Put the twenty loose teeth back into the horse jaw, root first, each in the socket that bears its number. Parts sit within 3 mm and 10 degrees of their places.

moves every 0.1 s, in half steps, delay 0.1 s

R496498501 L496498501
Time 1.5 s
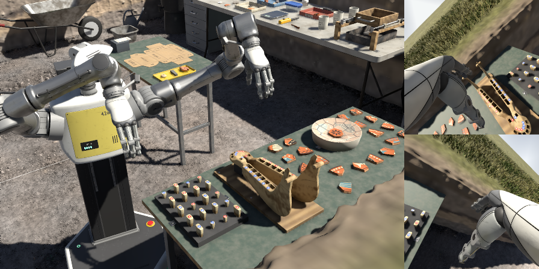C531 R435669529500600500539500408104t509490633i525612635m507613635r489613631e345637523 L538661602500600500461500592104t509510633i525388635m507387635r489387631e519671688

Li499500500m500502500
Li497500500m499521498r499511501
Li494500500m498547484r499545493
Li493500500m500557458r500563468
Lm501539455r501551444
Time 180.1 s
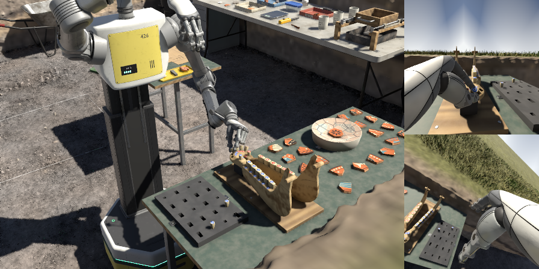C531 R484610588500600500548500412104t509490633i525612635m507613635r489613631e395578573 L519740624479562424435549558001t516462634i517439635m507451568r489453560e488717759

Lt501484494
Lt501484495
Lt501488496i502511496
Lt500496499i500504499
Lt500501500i500499500
hold
Lt500501500
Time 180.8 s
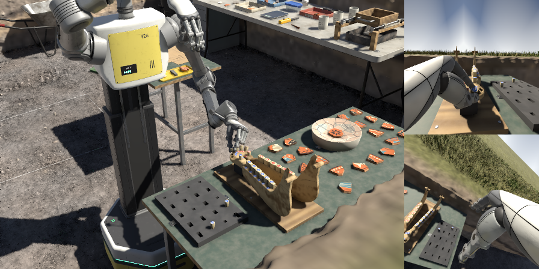C531 R484610588500600500548500412104t509490633i525612635m507613635r489613631e395578573 L519740624479562424435549558003t516463634i517437635m507451568r489453560e488718759

Li500499500
Lt500503500i500497500
Lt499506500i499493500m500501503r500502503
Lt499505500m500500505r500503507
Lm500503505r500503507
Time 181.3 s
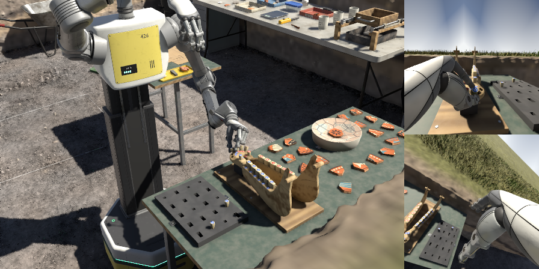C531 R484610588500600500548500412104t509490633i525612635m507613635r489613631e395578573 L519740624479562424435549558010t516468634i517432635m507452570r489454562e488718759

L496494501m499501506r500501506
L490478509m499499505r500500504
L481462508502500500500m500499505r500500503
L475456481508502500500m500500502e565484495
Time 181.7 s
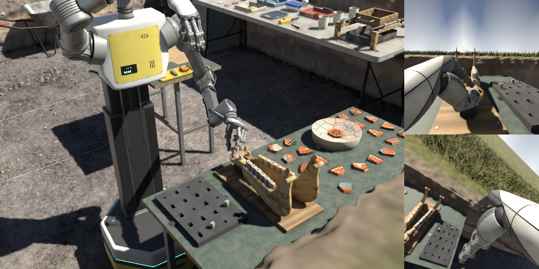C531 R484610588500600500548500412104t509490633i525612635m507613635r489613631e395578573 L518737625479562424435549558013t515470634i516429635m507453577r489456570e489717760

L473460447516502500500m500500502e611484458
L480478414524502498500m500500502e634488416
L488496396528504498500
L491506389532506497500
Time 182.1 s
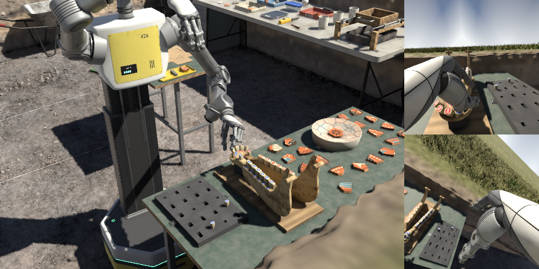C531 R484610588500600500548500412104t509490633i525612635m507613635r489613631e395578573 L514732611478571434436541565013t515470634i516429635m507453580r489456571e508714752

L489508390534506496500
L487510390534504496500
L489512390536504496500
L489516390534504496500e540468337
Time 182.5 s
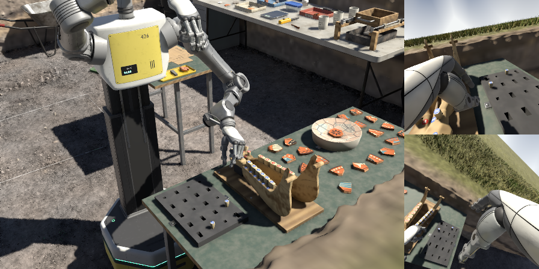C531 R484610588500600500548500412104t509490633i525612635m507613635r489613631e395578573 L512736588478586454439525575013t515470634i516429635m507453580r489456571e528712720

L489520392534504496500
L490528394530504497500
L489534400526504498500
L492548430520502497500
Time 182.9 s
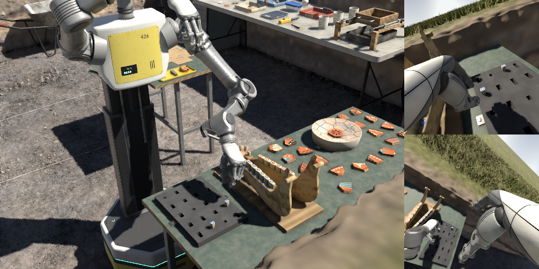C531 R484610588500600500548500412104t509490633i525612635m507613635r489613631e395578573 L510742565478595477442507581013t515470634i516429635m507453580r489456571e533705687

L495558462514502497500
L497554486
L500538498
L499520504
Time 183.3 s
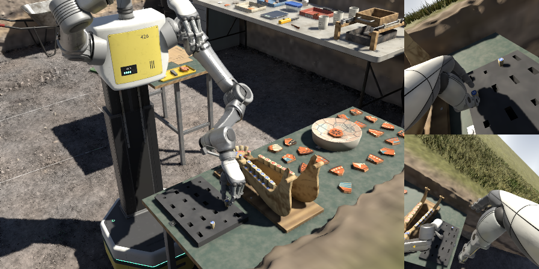C531 R484610588500600500548500412104t509490633i525612635m507613635r489613631e395578573 L510754557479597486444500583013t515470634i516429635m507453580r489456571e528704673

L499506502500500500500
hold
hold
Lt500499500i500501500
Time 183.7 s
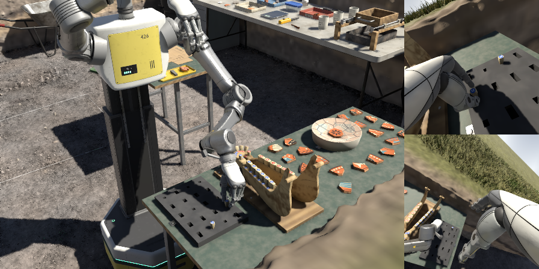C531 R484610588500600500548500412104t509490633i525612635m507613635r489613631e395578573 L510755558479597486444500583013t515470634i516429635m507453580r489456571e526705673

Lt500496500i500505500
Lt501493500
Lt500497500i500505500
L499498502t501497500i501505500
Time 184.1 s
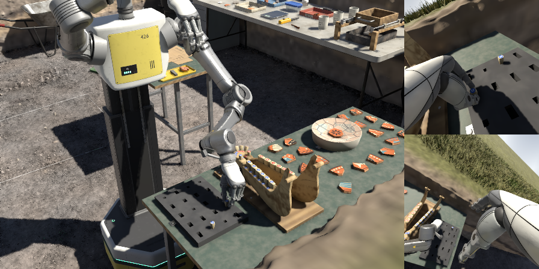C531 R484610588500600500548500412104t509490633i525612635m507613635r489613631e395578573 L510755558479597486444500583005t516465634i517433635m507453580r489456571e526705673

Lt500497500
Li500503500
Lt500499500i500503499
Lt500493498i501509497m500500498r500500498
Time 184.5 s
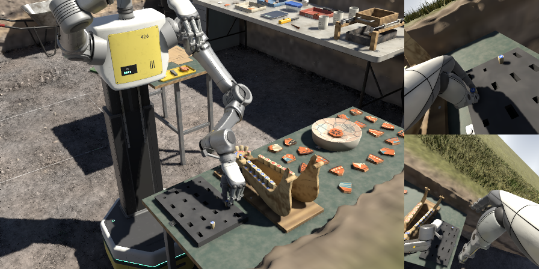C531 R484610588500600500548500412104t509490633i525612635m507613635r489613631e395578573 L510755558479597486444500583002t516463634i517436636m507453580r489456571e526705673

Lt501487495i503515494m500500496r500500497
L498494500t501484494i503516494r500500497e504492493
L498478500t501484494m500500497r500500497
L499456502500498498500t501484495m500500497r500500497
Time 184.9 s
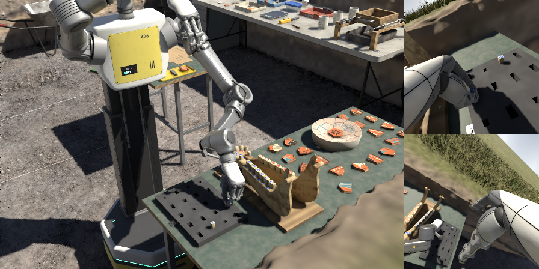C531 R484610588500600500548500412104t509490633i525612635m507613635r489613631e395578573 L510755558479597486444500583000t516462633i518439635m507453576r489456568e527705673

L496430509497492495500t501485495i502516494m500500497r500500497
L494414520494486491500t501485495m500500497r500499497
L493422551491478488500t501485495m500500497r500499497e508506527
L494440579488474484500t501484495m500500497r500499497e503518549
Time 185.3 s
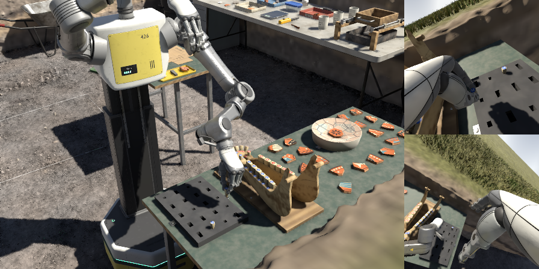C531 R484610588500600500548500413104t509490633i525612635m507613635r489613631e395578573 L510740561485597481438506578000t516462634i517439635m507453573r489456564e529703674

L493460594487472480500t501484495m500500497e493530559
L492474598487470480500t501484495m500500497r500499498e483536559
L492484598487470480500t501484495m500499498e478534556
L491486594489470480500t501484495m500499498r499499499e474532555
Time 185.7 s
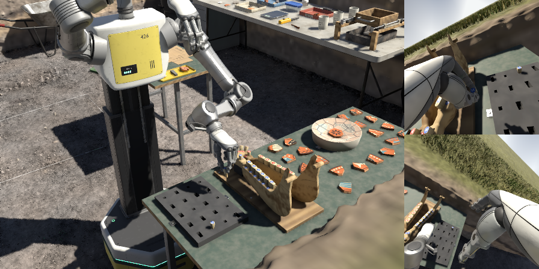C531 R484610588500600500548500413104t509490633i525612635m507613635r489613631e395578573 L509732580503595469424522562000t516462634i517439635m507453569r489455561e528709687

L491488594489470480500t501484494e471530552
L490490599487470480500t501484494e471530552
L491492603487470480500t501484494e468530557
L493494604488470482500t501485495e445540572
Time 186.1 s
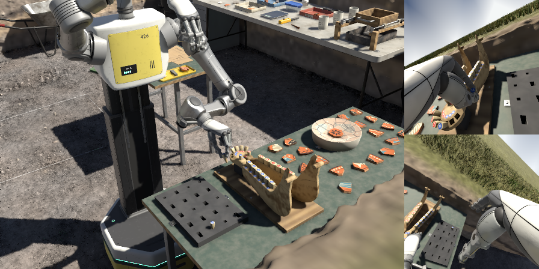C531 R484610588500600500548500412104t509490633i525612635m507613635r489613631e395578573 L509729601523590463417538541001t517462634i517439635m507452568r488454560e523715699

L497502595490474484500t501485495e427542585
L504512581493478487500t501485495e427534585
L511524547496486491500t501485495e445522562
L514530515t501484495e473510533
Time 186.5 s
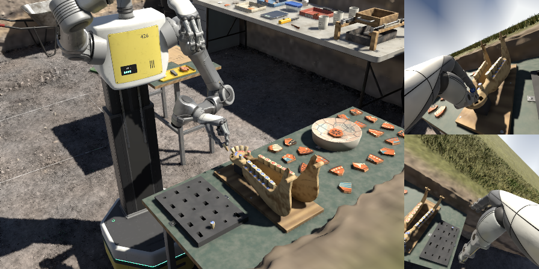C531 R484610588500600500548500412104t509490633i525612635m507613635r489613631e395578573 L510730619538584462416549524001t516462634i517439635m507452568r488454560e510723717

L509520502t501484495
Lt501484495
Lt501484494
Lt501484494
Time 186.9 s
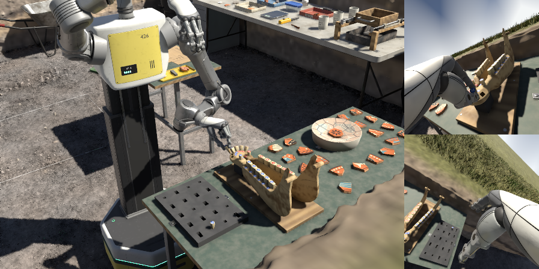C531 R484610588500600500548500412104t509490633i525612635m507613635r489613631e395578573 L512733619540584462416550523001t516462634i517439635m507452568r488454560e507724721

Lt501484494
L498498500t501485495
L502502500t501485495
L506506499500498500500t501484495
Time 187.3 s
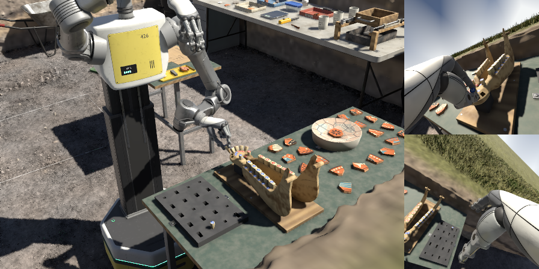C531 R484610588500600500548500413104t509490633i525612635m507613635r489613631e395578573 L512733620540584462416550523001t517462634i517439635m507452568r488454560e506724721

L508510500t501484495
L508514500t501484495
L508516498t501484494
L508516498t501484494
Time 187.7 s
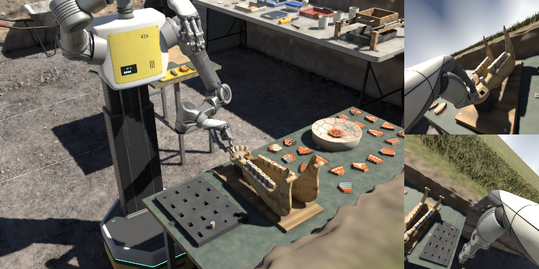C531 R484610588500600500548500412104t509490633i525612635m507613635r489613631e395578573 L514736619540584463416550522001t516462634i517439635m507452568r488454560e507724722

L506514499t501484494
L504508501t501485495
L502504501t501485495
Lt501485495
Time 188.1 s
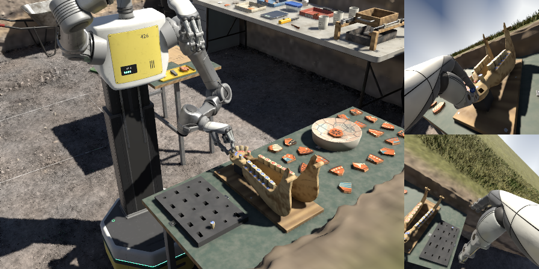C531 R484610588500600500548500412104t509490633i525612635m507613635r489613631e395578573 L516739619540584463416550522001t517462634i517439635m507452568r488454560e507724723

Lt501484495
Lt501484495
Lt501484495
Lt500492498i501508498
Lt500500499i500501500
Lt500501500i500499500
hold
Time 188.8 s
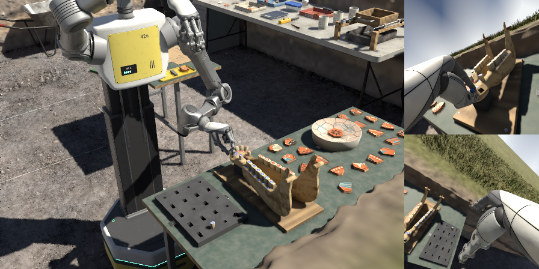C531 R484610588500600500548500412104t509490633i525612635m507613635r489613631e395578573 L516739619540584463416550522002t516463634i517438636m507452568r488454560e507724723

Lt500501500
Li500499500
Lt499504500i499495500m500500501r500500501
Lt499505500i499492499m500500502r500502505
Li499494500m500501508r501501506
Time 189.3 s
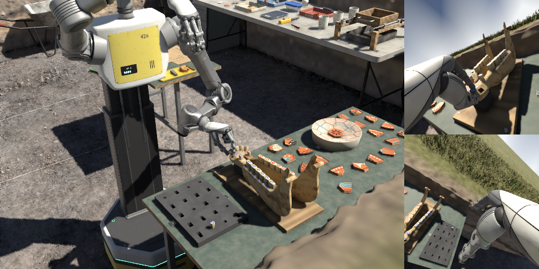C531 R484610588500600500548500412104t509490633i525612635m507613635r489613631e395578573 L516739619540584463416550522008t516467634i517434635m507452568r488454561e507724723

Lt500501500m500501505r501501506
L492488502m500503505r500501506
L482472504m499502504e500502490
L471458490499504502500r500501503e498504476
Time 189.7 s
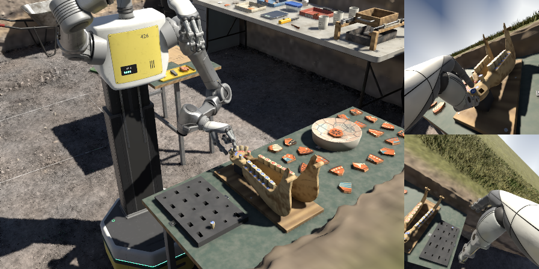C531 R484610588500600500548500412104t509490633i525612635m507613635r489613631e395578573 L515738619540584463416550522011t515469634i516429636m507454575r489456569e507724723

L467454463500512508500e497506453
L470466433501516514500m500499502e502504436
L477488411500520516500t500501500e508500426
L482500397500524518500e514494427
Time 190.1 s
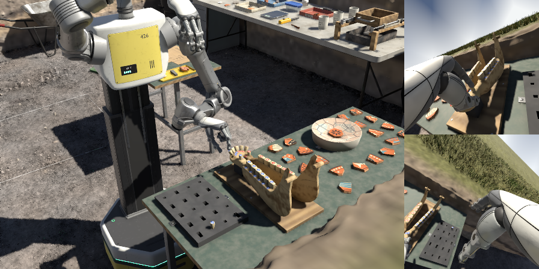C531 R484610588500600500548500412104t509490633i525612635m507613635r489613631e395578573 L509731609530586460415543529011t515469634i516429636m507455578r489457571e507725714

L486504394501526520500m500499502e516490428
L486506396499526523500e519484432
L486508396499528523500m500499501e522480433
L488510394499530523500e524476435
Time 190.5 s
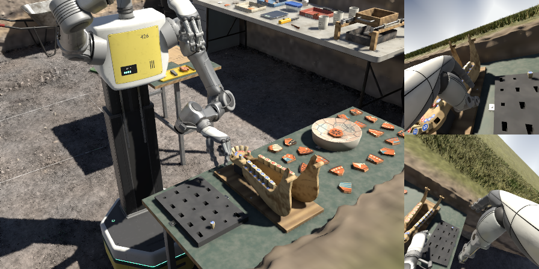C531 R484610588500600500548500412104t509490633i525612635m507613635r489613631e395578573 L505733585509590457416530546013t515470634i516429636m507454580r489457571e510723699

L488512394500530525500e524474433
L488514394500530525500e521472431
L488518396499530523500e519468430
L488518396499528523500e516464427
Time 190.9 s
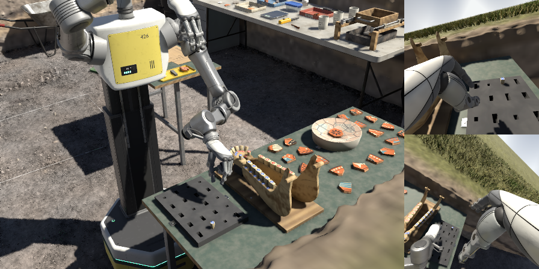C531 R484610588500600500548500412104t509490633i525612635m507613635r489613631e395578573 L501736562484590459425516564013t515470634i516429636m507453580r489457571e514718684

L486520396499526523500e509460422
L486526396499524521500e501458418
L489532400498522519500
L491544418499518515500
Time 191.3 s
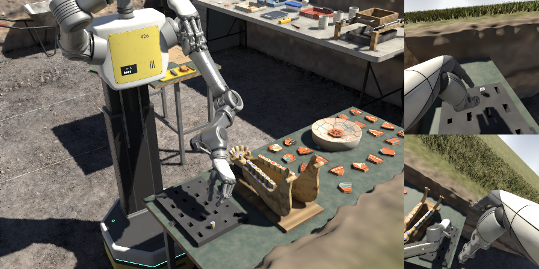C531 R484610588500600500548500412104t509490633i525612635m507613635r489613631e395578573 L497742540462585464437504577013t515470634i516429636m507453580r489457571e516709667

L497556449498512511500
L499558478497506507500
L501548496499502504500
L500530502
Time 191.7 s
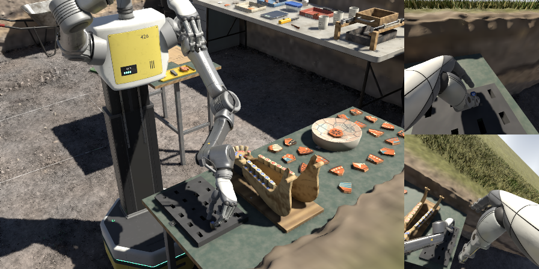C531 R484610588500600500548500412104t509490633i525612635m507613635r489613631e395578573 L496753529453582468444500583013t515470634i516429636m507453580r489457571e512704656

hold
hold
hold
hold
hold
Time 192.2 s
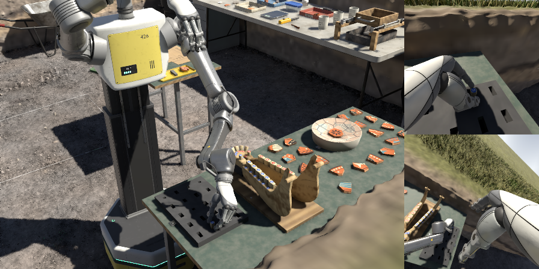C531 R484610588500600500548500412104t509490633i525612635m507613635r489613631e395578573 L496756530453582468443500582013t515470634i516429636m507453580r489457571e511705656

L499498504
L501498504
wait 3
Lt500497500i500504500
Lt501494500i501505500
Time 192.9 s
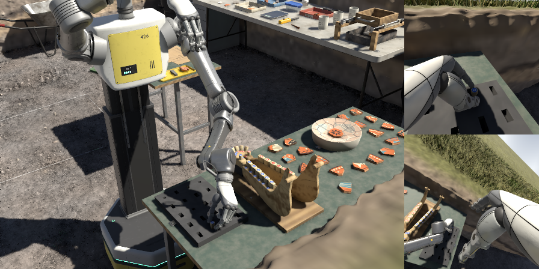C531 R484610588500600500548500412104t509490633i525612635m507613635r489613631e395578573 L496756530453582468443500582013t515470634i516429636m507453580r489457571e511705656

Lt501496500i501506500
Lt501497500i501506500
Lt500497500
hold
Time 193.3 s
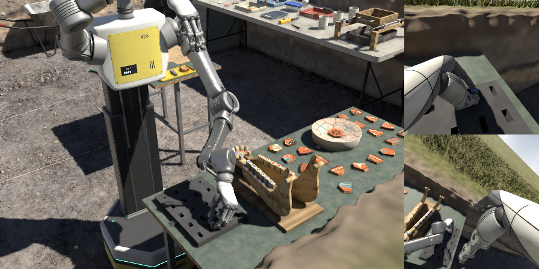C531 R484610588500600500548500412104t509490633i525612635m507613635r489613631e395578573 L496756530453582468443500582005t516465634i517436636m507453580r489457571e511705656

Lt500501500
Lt500495498i501508497m500500499r500500499
Lt501488496i502514495m500500497r500500497
Lt502483495i503517494m500500496
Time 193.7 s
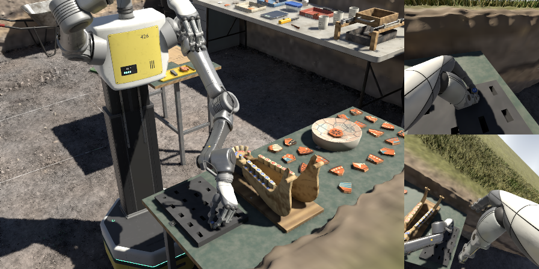C531 R484610588500600500548500412104t509490633i525612635m507613635r489613631e395578573 L496756530453582468443500582003t516464634i518438635m507453580r489457571e511705656

L499488502t501484495i502515494r500500497
L497468503t501484495i502515494m500500497r500500497
L497444505499496496500t501484495m500500497r500500497
L498422511499488494500t501484494m500500497r500500497e514498509
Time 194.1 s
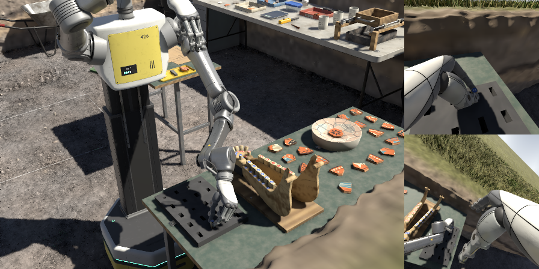C531 R484610588500600500548500412104t509490633i525612635m507613635r489613631e395578573 L496753530453582468443500582001t516463634i517440635m507453575r489457567e512705656

L499420533496480491500t501484494m500500497r500499497e510512526
L502432561495474487500t501484494m500500497r500499497
L507452583494468485500t501484495m500500497r500499497
L509470590493466485500t501484495m500500497r500499498
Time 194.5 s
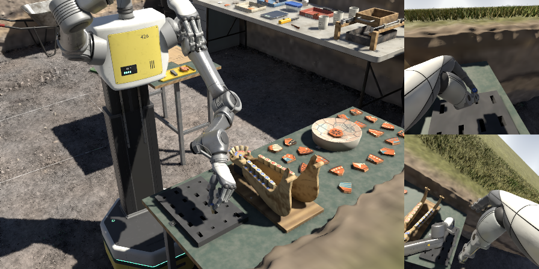C531 R484610588500600500548500413104t509490633i525612635m507613635r489613631e395578573 L497738536463584460433506574001t516463633i517440635m507453572r489456563e514708663

L506484589493468485500t501484495m500499497r500499499
L504488587494468485500t501484495r500498499e472538558
L505490583494466485500t501484495m500499499e471532552
L504490581494466485500t501484495e468530546
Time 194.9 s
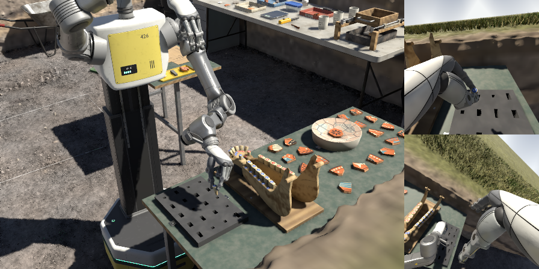C531 R484610588500600500548500412104t509490633i525612635m507613635r489613631e395578573 L500733555484584449418518555001t516463634i517440635m507452568r489454561e508718678

L504492581494468485500t501484494
L504492579494468485500t501484494
L504494579494466485500t501484494
L504494581496466484500t501484495e467518536
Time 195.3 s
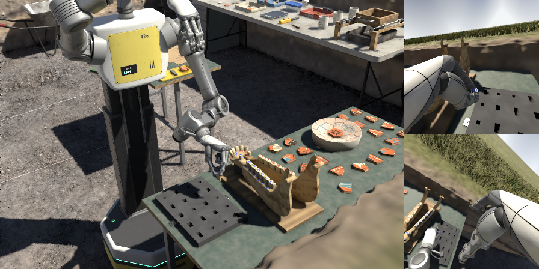C531 R484610588500600500548500412104t509490633i525612635m507613635r489613631e395578573 L502730572506582444410529532001t516463634i517440635m507451568r489453560e501725689

L505494583496466484500t501484495e474516537
L505496585494466485500t501484495e472514537
L506496589494466485500t501484495e471514542
L508494595494466485500t501484495e474510547
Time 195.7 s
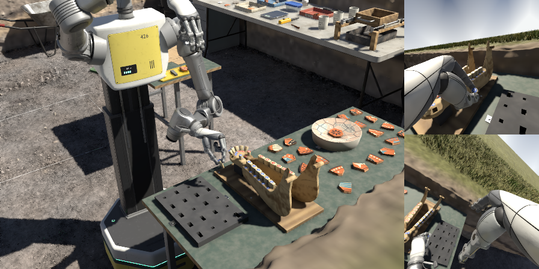C531 R484610588500600500548500412104t509490633i525612635m507613635r489613631e395578573 L505729590529578445409540508002t516463634i517440635m507451568r489453560e495728698

L511502592496470484500t501484495e465512553
L515512583497474486500t501484494e456512557
L518522560498480490500t501484494e468508546
L517528531t501484494e490500527
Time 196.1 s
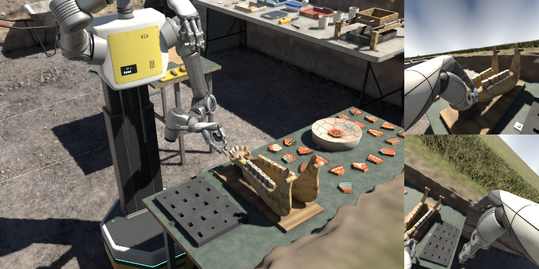C531 R484610588500600500548500412104t509490633i525612635m507613635r489613631e395578573 L509729609548572450414548487002t516463634i517440635m507451568r489453560e487731710

L512524509500496498500t501484495e502498510
L505512503t501484495
L500502502t501484495
Lt501484495
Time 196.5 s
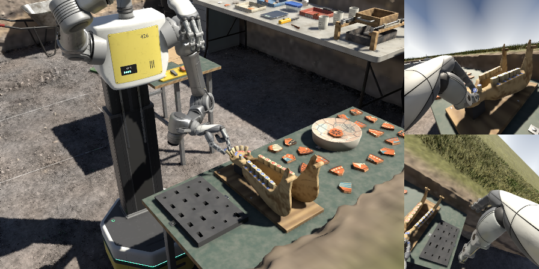C531 R484610588500600500548500412104t509490633i525612635m507613635r489613631e395578573 L512734613552571452415550482002t516463634i517440635m507451568r489453560e486731714

Lt501484495
L500500502500498502500t501484495
L503502503497496505500t501484494
L507506504497496503500t501484494
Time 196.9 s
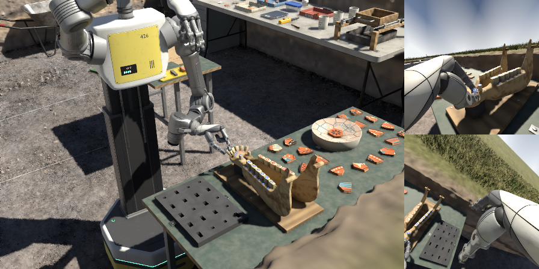C531 R484610588500600500548500413104t509490633i525612635m507613635r489613631e395578573 L512734613552571452415550482002t516463634i517440635m507451568r489453560e486731714

L509512504t501484494
L509518504t501484495
L509518504t501484495
L507514503t501484495
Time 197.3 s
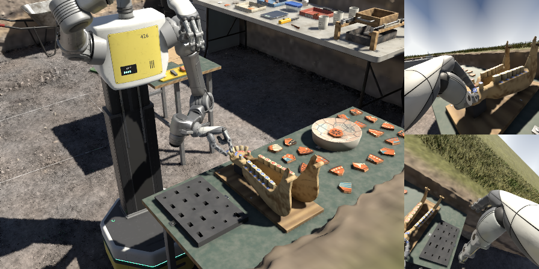C531 R484610588500600500548500412104t509490633i525612635m507613635r489613631e395578573 L514737614552571452415548480001t516463633i517440635m507451568r489453560e486731715

L505510503t501484495
L502506501t501484495
Lt501484495
Lt501484494
